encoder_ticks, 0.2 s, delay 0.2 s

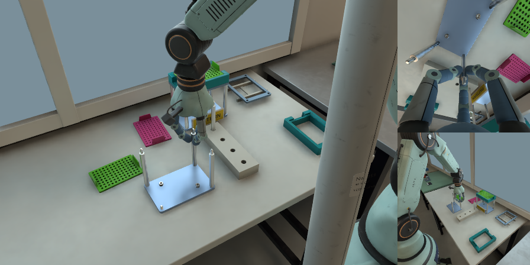R joints -42 20 112 -9 42 35, 323 299 101, 1 -1 -100, 97 24 1, 6, tips 0 -11 146, 9 6 146, -10 5 145. Torso joints 272. Base. Camera -291 432 634, 75 -18 -64, -25 -97 -2
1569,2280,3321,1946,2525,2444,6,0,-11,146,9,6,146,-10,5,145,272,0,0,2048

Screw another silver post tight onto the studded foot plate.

1568,2278,3319,1948,2531,3066,0,0,0,140,-4,-2,137,1,-1,139,272,0,0,2048
